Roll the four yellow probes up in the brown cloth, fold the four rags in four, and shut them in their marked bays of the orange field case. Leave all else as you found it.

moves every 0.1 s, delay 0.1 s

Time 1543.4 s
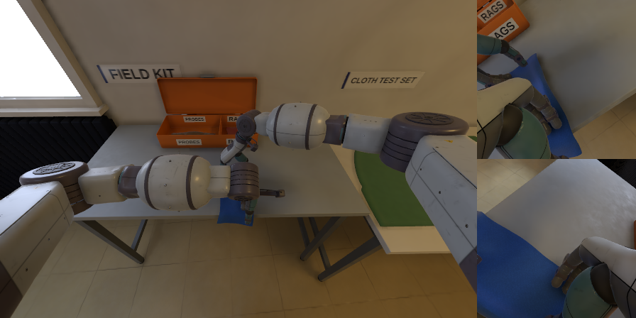C545 R498648378529596500404529499047t521525653i530592655m506592655e599561323 L508648328500596471499471404045t522475653i530408655m506409655e391587311 E500545

R508476496500508504500t500498500i500501500 L493484501505506500500i500501500m500501500
R514476489501511506500t500497500i499500500m500501500e533488485 L490486499508507499500
R520481483502514508500t500497500e543490478 L489492498510507498500i500502500
R523484479502516509500i500501500 L488497497512507498500t500499500
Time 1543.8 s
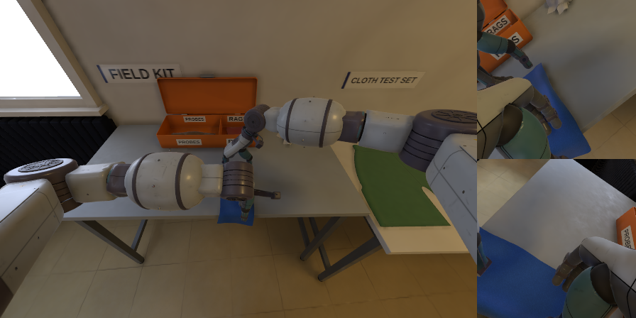C545 R502639376523597498403523512052t521522653i530595655m506595655e607558320 L505643329499598479491479403045t522475653i530409655m506410655e388584310 E500545

R524487478502516510500t500498500i500501500m499501500 L488499497512507497500
R523487478502516510500t500498500i500502500m499502500 L487500498513506497500e476497485
R523488478502516509500i500501500 L487500498513506497500t500499500i500501500m500501500
R521488477503515509500t500498500i500502500m500502500 L487500498513507497500
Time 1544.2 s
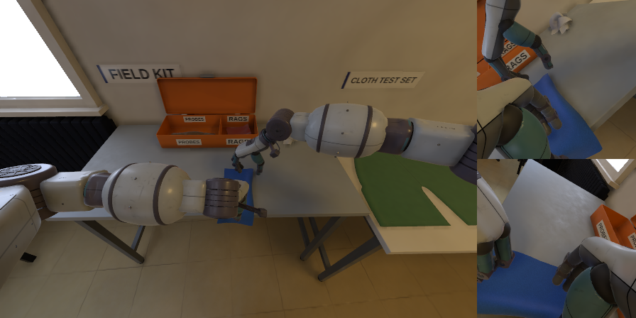C545 R510633367509600498407509535056t521520653i530596654m505597655e626556308 L500642329501600497481498402043t522474653i530410655m506410655e378583304 E500545

R519491475504515510500 L487500498512507497500
R514497472505514510500t500497500i500502500m500502500 L487501497512507497500
R509501470507513510500t500499500e530512462 L487501497513506497500
R505504468509511511500t500498500i500502500m500502500e526517462 L488502496513505496500
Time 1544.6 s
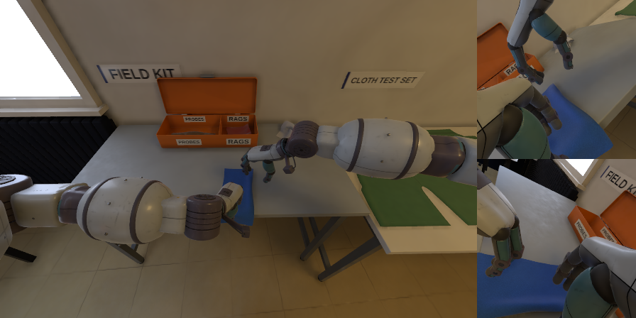C545 R517630357496600504416494554061t521517653i530598654m505599655e641557293 L495642329505599515471516405042t522473653i530411655m506411655e369583297 E500545

R503504467510511511500 L489502495513505496500
R503507467509511511500t500497500i500502500m500502500 L492504493513504495500e482507475
R503505468510511511500t501499500m500501500 L493503492514503495500m500499500e484508475
R504506468510511510500t501498500i500502500m500502500e515528458 L494505491513502494500
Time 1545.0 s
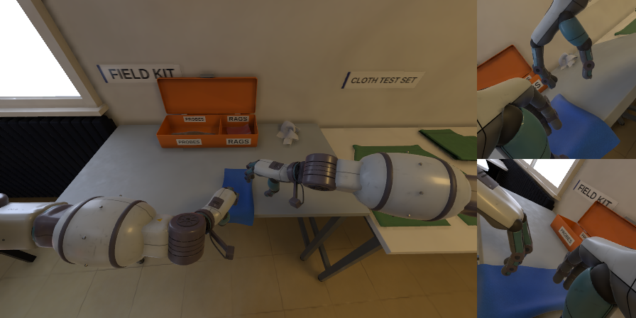C545 R518632345482596519428474565065t521515653i530600654m505601655e651566277 L491643327513594532467535412042t522473653i530411655m506411655e360585286 E500545

R503507467510511510500e512524461 L494505490513502494500t500501500i500499500
R502506468510511510500t500497500i500502500m500502500e509522464 L494504490514502494500
R500509468510511510500t500499500i500501500e506524468 L494505490514503494500i500498500m500499500
R497513471512510510500t500497500i500503500m500503500e501528473 L494507491513502494500t500501500
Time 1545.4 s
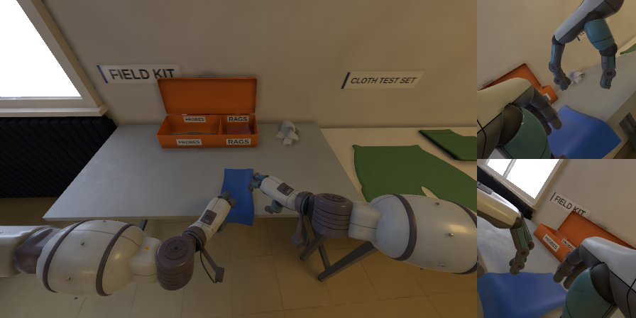C545 R519633333473589536445455570069t522513653i530602654m505603655e657576260 L489644324521585549467553422043t522474653i530410655m506410655e355589276 E500545

R494516473513509509500t500499500i500501500m500501500e496533475 L495507492513502494500
R491519474514508508500t500497500i500503500m500503500e491540475 L496509493513501494500t500504500i500497500m500497500
R489521474515508508500t500499500i500501500m501500500e487544474 L497512493513501494500t500501500i500500499m499500500
R488523474515508508500t500496500i500504500m500503500 L498515492513500494500t500503500i500497500m500497500
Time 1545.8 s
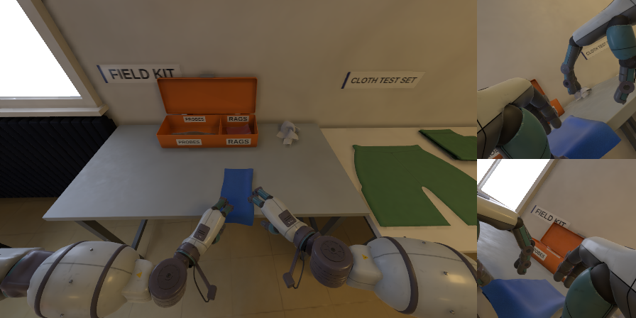C545 R516638322467577555460436566073t521511653i530605654m505605655e656588249 L487646321528573562470568434048t522476653i530408655m506408655e352593267 E500545

R488524476515507508500t500499500i500501500m500501500 L498517492514500494500t500501500i500499500m500499500
R488530485515506508500t500496500i500503500m500504500 L498519493514500493500t500504500i500496500m500496500
R488535497516504507500t500499500i500501500m500501500e475540491 L499519495514500493500t500501500i500500499m500500499
R488537506514502506500t500496500i500503500m500504500e475535499 L500520499512499494500t500503500i500497500m500497500
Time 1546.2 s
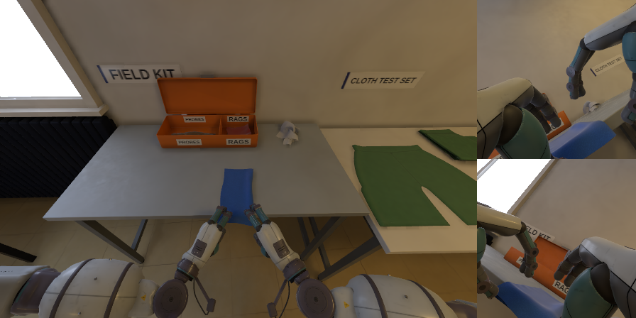C545 R511647316464559572475419553079t521508653i530608655m506608655e649605240 L486652318535557575476582448053t521479653i530405655m506405655e353600262 E500545

R490533510512500505500t500499500i500501500m500501500e478528503 L500521503510500495500t500501500i500499500m500499500
R493525509509500504500t500496500i500504500m500504500e483520503 L501518505507500496500t500504500i500496500m500496500
R496517506506500503500i500503500 L500512504505500498500t500507500i500493500m500493500
R497509502m500502500 L501506502t500510500i500491500m500491500
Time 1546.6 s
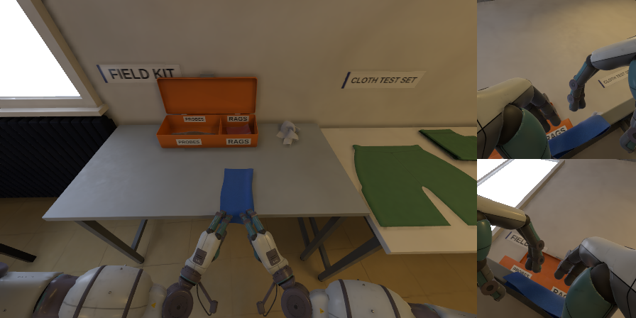C545 R507658319461543581481410539086t521505653i530612655m506612655e639618240 L487659319538544581482590460061t521483653i530401654m506401654e358608261 E500545

Lt500511500i500490500m500490500
L500501500t500510500i500490500m500490500
R500501500500500500500 L500501500500500500500
Li500497500
